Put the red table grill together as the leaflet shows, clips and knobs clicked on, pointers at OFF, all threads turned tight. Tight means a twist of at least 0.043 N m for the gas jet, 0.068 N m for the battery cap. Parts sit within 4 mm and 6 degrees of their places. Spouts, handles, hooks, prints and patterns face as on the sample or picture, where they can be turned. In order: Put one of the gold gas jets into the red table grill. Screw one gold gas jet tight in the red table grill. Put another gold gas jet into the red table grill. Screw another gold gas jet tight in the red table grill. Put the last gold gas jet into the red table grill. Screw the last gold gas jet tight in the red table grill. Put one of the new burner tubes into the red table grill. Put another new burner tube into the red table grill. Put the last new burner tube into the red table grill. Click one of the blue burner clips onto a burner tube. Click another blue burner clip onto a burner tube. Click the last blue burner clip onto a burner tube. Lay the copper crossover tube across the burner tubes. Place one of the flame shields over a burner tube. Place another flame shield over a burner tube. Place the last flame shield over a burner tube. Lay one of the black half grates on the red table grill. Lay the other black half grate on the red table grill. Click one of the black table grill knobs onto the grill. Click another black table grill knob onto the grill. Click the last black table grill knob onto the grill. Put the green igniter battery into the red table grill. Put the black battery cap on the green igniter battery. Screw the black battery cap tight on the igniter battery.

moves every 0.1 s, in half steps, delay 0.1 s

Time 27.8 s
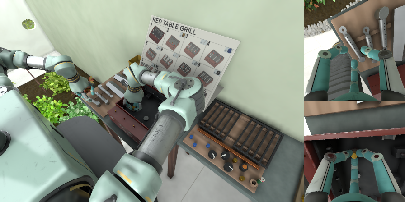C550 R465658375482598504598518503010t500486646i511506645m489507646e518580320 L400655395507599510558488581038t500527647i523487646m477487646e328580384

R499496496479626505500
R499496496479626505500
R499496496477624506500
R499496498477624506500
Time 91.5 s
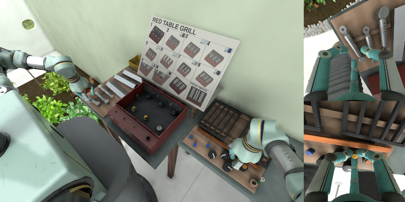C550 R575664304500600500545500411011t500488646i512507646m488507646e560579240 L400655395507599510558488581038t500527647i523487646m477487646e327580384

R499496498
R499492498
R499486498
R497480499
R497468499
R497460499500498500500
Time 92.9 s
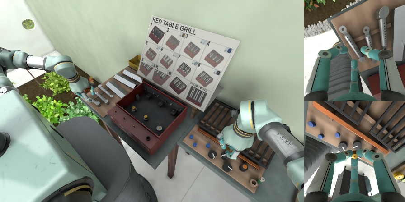C550 R559646312500600500586500449011t500488646i512507646m488507646e559567246 L400655395507599510558488581038t500527647i523487646m477487646e327580384

R383464559498384501500
R383466559501382502500
R383472559501382502500
R385474558501382502500
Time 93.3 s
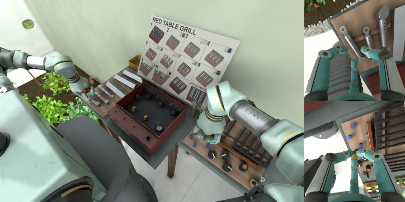C550 R539640323500600500598500519010t500488646i512507646m488507646e557561260 L400655395507599510558488581038t500527647i523487646m477487646e328580384

R384480556500384500500
R384486556501384502500
R385494558501384502500
R388502555501388502500
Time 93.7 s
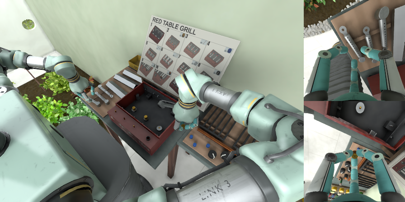C550 R518637334500600500561500579010t500488646i512507646m488507646e550557278 L400655395507599510558488581038t500527647i523487646m477487646e328580384

R400512549500400500500
R420520538500418500500
R447528524501444502500
R468536513501468502500
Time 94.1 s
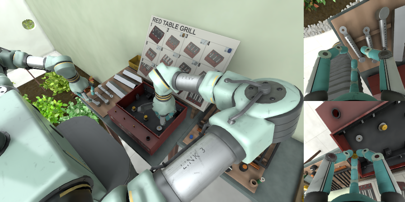C550 R501640343501600499507501600010t500488646i512507646m488507646e542557293 L400655395507599510558488581038t500527647i523487646m477487646e328580384

R486544503501486502500
R496546499
R499546498
R499542498502500499500
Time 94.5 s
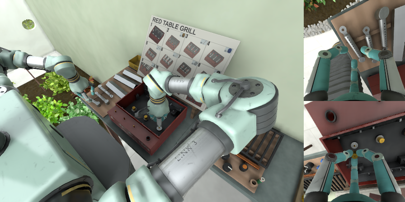C550 R498648344500600499497501600010t500488646i512507646m488507646e542563296 L400655395507599510558488581038t500527647i523487646m477487646e328580385

R501536497
R501526496
R501514496
R499506496
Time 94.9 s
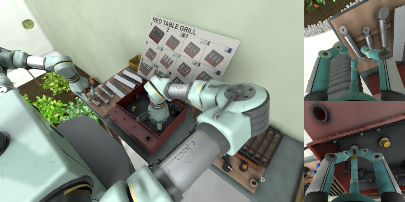C550 R498655344500600500497500600010t500488646i512507646m488507646e542566297 L400655395507599510558488581038t500527647i523487646m477487646e328580384

hold
hold
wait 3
R502496495
hold
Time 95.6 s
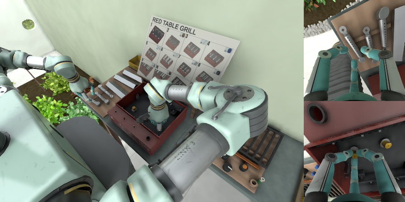C550 R498655344500600500497500600010t500488646i512507646m488507646e542567297 L400655395507599510558488581038t500527647i523487646m477487646e328580384

hold
hold
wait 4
R499500496i485490490m515493491
R498504494
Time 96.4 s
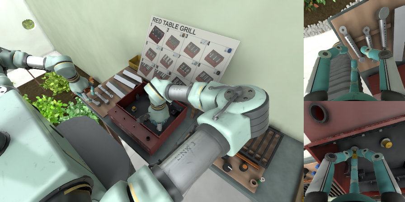C550 R498655344500600500497500600010t500488646i512507646m488507646e542567297 L400655395507599510558488581038t500527647i523487646m477487646e328580384

R498508494
R501508497
R502506499
R501506497
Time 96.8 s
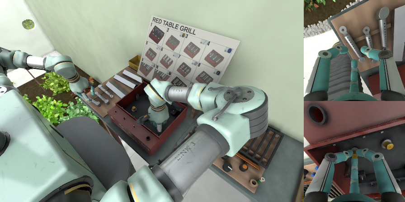C550 R498656344500600500497500600010t500488646i513506646m489507646e542568297 L400655395507599510558488581038t500527647i523487646m477487646e328580384

R499506496
R499506496
hold
hold
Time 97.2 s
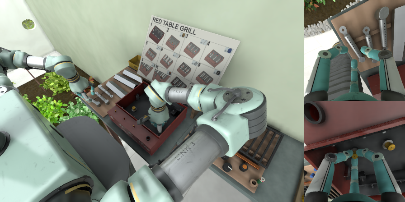C550 R498658344500600500497500600010t500488646i513506646m489507646e542569297 L400655395507599510558488581038t500527647i523487646m477487646e328580384

R499500498500528500500t500512493i482490489m515491491
R500500500497558499500t500513493m516490490
R499500503483580489500i481490488
R499500504469588483500
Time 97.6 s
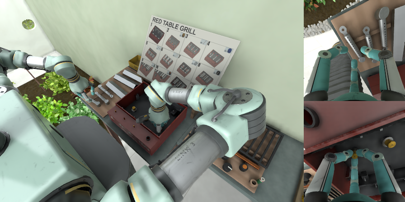C550 R498658344500600499517501598010t500488646i512506646m489507646e541570299 L400655395507599510558488581038t500527647i523487646m477487646e328580384

R499500504473602482500
R499500503487618481500
R499500498500628477500i483491490m517492490
R501500497505632477500
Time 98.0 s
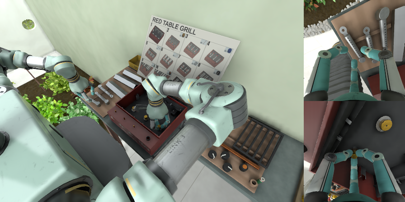C550 R498658344505598483580506560010t500487646i511506645m488506646e536572304 L400655395507599510558488581038t500527647i523487646m477487646e328580385

R501500497507634477500
R501500497507634477500
R501500497507634477500e505532496
R501500497507634477500t500514492m518491488
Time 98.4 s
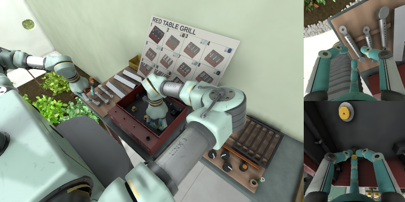C550 R498658344505598483598492483010t500488646i511506645m488507646e537576303 L400655395507599510558488581038t500527647i523487646m477487646e328580384

R501500497507634477500
R503500497506634475500
R502500495506634475500e504536492
R502500495507634477500
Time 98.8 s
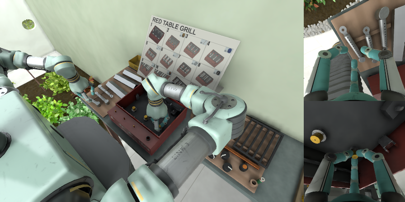C550 R498658345505598483562484423010t500488645i512507646m488507646e538581302 L400655395507599510558488581038t500527647i523487646m477487646e327580384

R502498495507632477500
R502500495507632477500
R501498496505632477500
R501498496505634477500
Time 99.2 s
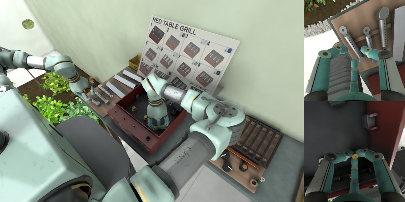C550 R498658345505598484484485403010t500488645i512507646m489508646e539588300 L400655395507599510558488581038t500527647i523487646m477487646e328579385

R501498496505634477500t500512494i481490488m516489490e496542495
R501498496507632477500
R501498496507632477500
R501498496507632477500
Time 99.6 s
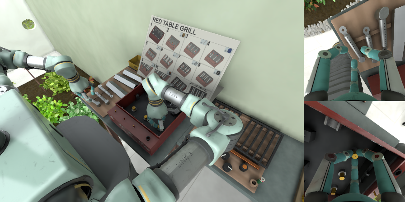C550 R498658345505598483416495445010t500488646i513506646m489507645e538595299 L400655395507599510558488581038t500527647i523487646m477487646e328580385

R501498496505632477500
R499498496505632477500e494524500
R499498496507632477500e494514502
R499498496507626477500e497502503
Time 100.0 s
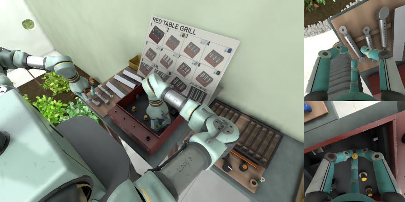C550 R498658344505598483403509524010t500487646i513506646m489507645e538600298 L400655395507599510558488581038t500527647i523487646m477487646e328580384

R499498496503588484500
R499498496502544493500t501514492i480492488m515491491
hold
hold
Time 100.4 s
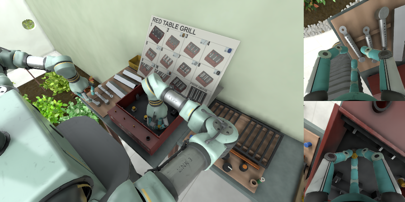C550 R498658344505598483427515566010t500487646i513506646m489506645e538600298 L400655395507599510558488581038t500527647i523487646m477487646e328580384

hold
Rt500511495i485494492m511493494
R499496496t500504498i495498497m504497498
R499494498500498500500t500499500i501500500m499500500
R501494497498490501500t500498500i502501500m499501500
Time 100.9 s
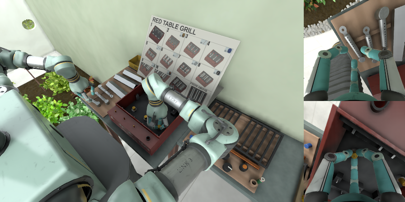C550 R498658344505598483427515566013t500485647i513506646m488507645e538600298 L400655395507599510558488581038t500527647i523487646m477487646e328580384

R501494497496454508500t500497500i503502500m498502500
R501496496494412515500m498502500
R499496498494382521500
R499498498495370523500t500498499i501501500
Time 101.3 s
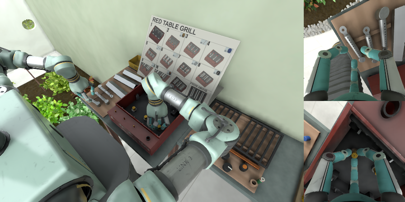C550 R498657344505598482408512538018t500483647i516508646m486508645e538595299 L400655395507599510558488581038t500527647i523487646m477487646e328580384

R499498498493368523500i501501500m499501500
R501498496493368523500t500498500i501502501m498501501
R501496497493370523500
R501496497493370523500
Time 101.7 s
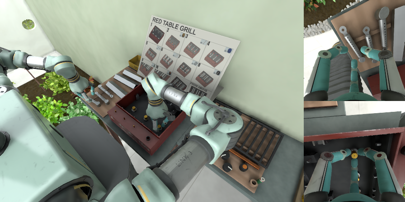C550 R498657344505598483409498459022t500481646i517509646m484509646e539588301 L400655395507599510558488581038t500527647i523487646m477487646e328580384

R499498498493370523500
R499498498495368523500m499500500
R499498498495368523500
R501498496493368523500
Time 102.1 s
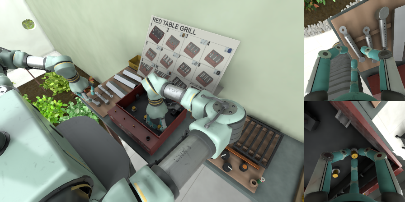C550 R498658345505598483478485404023t500480647i517510647m483510646e538581302 L400655395507599510558488581038t500527647i523487646m477487646e328580384

R501496496493370523500
R501496497493370523500
R501498497493368523500
R501498497495368523500
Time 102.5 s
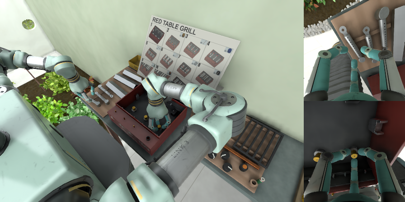C550 R498657344505598483547482413023t500480647i517510647m483510646e537575303 L400655395507599510558488581038t500527647i523487646m477487646e328580384

R499498496493368523500
R499496496493370523500
R499498496493370523500
R501496497495368523500e495486504
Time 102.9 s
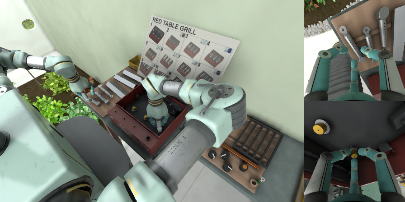C550 R498657344505598483599492485023t500480647i517510647m483510646e536571305 L400655395507599510558488581038t500527647i523487646m477487646e328580384

R501498497493368523500
R501498497493368523500
R499498498493368523500
R499498498494376521500t500504500i496498500m503498500
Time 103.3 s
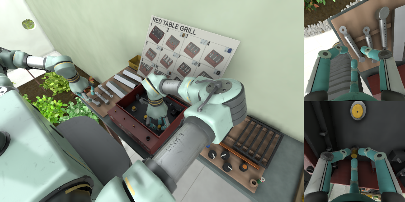C550 R498657344505598483584505554023t500480647i517510647m483510646e535568305 L400655395507599510558488581038t500527647i523487646m477487646e328580384

R499498496496414514500t500505500i495497500m504498500
R501496497498458507500t500505500i495497499
Rt500505500i494497499m504498500
R501498497500508500500t500501500i499500500m504498500
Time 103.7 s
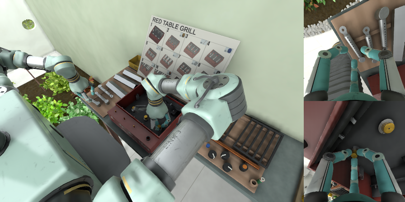C550 R498657344505598483549512586015t500485647i513508647m486508646e534566306 L400655395507599510558488581038t500527647i523487646m477487646e328580384

R501498496502544493500t500500499m504498500
R501498496506584485500t500505498i494497497m504498498
R499498496506612481500t500511495i487493493m510494494
R499498498507622478500t500514494i483491490m513492491
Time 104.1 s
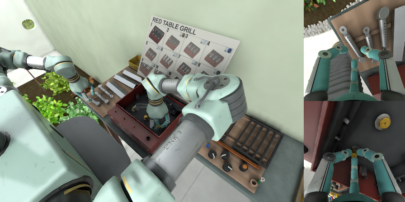C550 R498657344505598483574508566013t500486647i513507647m488507647e535568305 L400655395507599510558488581038t500527647i523487646m477487646e328580384

R499498498507624478500t500514493i482490489m515490490
R501498497507624478500t500514493i481489488m517489489
R501498497506624479500t500515492m518489488
R501496497506626479500i481489488
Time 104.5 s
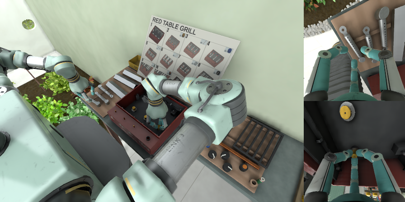C550 R498657344505598483600495497010t500487646i512506646m489507646e536571304 L400655395507599510558488581038t500527647i523487646m477487646e328580384

R501496497505626477500m517488488e505526496
R501496497507624477500
R501498497507624477500
R501496497507624477500
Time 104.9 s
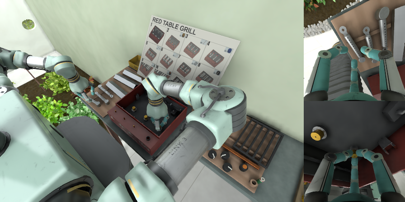C550 R498657344505598483561484422010t500488646i512507647m489508646e537575303 L400655395507599510558488581038t500527647i523487646m477487646e328580384

R501496496505624477500
R501496496506624479500
R501498496506624479500t500513493i480489486m517487487
R501498496507626477500e502534495
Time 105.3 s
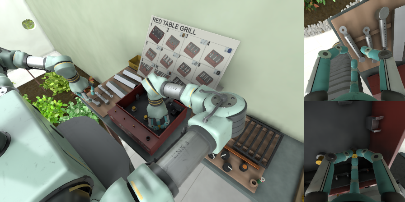C550 R498657345505598483497483401010t500488646i512507647m489508646e538580302 L400655395507599510558488581038t500527647i523487646m477487646e328580384

R501496496505626477500
R501496496505624477500
R501496497506624479500
R499496498505624477500
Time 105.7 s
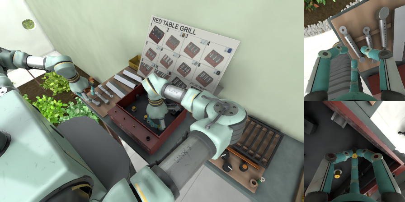C550 R498658344505598483428492431010t500487646i512507647m489507645e539586301 L400655395507599510558488581038t500527647i523487646m477487646e327580384

R499496496505624477500t500513494i479489486m516487489
R499496496505624477500
R501496496507624478500e497540492
R501496497507624478500
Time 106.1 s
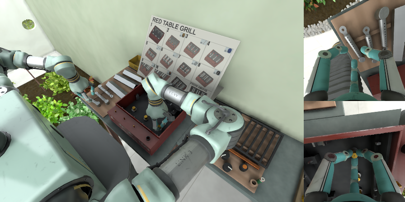C550 R498658344505598483400505501010t500487646i512507647m489506645e539592300 L400655395507599510558488581038t500527647i523487646m477487646e328580384

R501496497506624479500
R501496497506624479500t500515492m516490490
R501496497506624479500
R501496497506618479500
